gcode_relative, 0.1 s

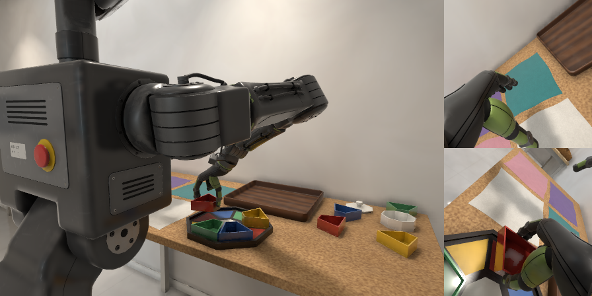R 469 23 75, 0 -1 -100, 9 100 -1, 68, tips 15 6 124, 24 89 125, 7 89 125, -10 43 56, -22 41 51. L 546 197 210, 0 0 -100, -100 0 0, 96, tips 15 12 123, 21 -106 124, 4 -106 125, -13 -107 122, -28 -104 102. Base. Camera -263 -453 386, 86 49 -14, 50 -87 1

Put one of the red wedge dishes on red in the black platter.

T1 G91 G1 X-0.7 Y0.7 Z-1.2 A-0.1 B0.0 C-0.5 S53.3
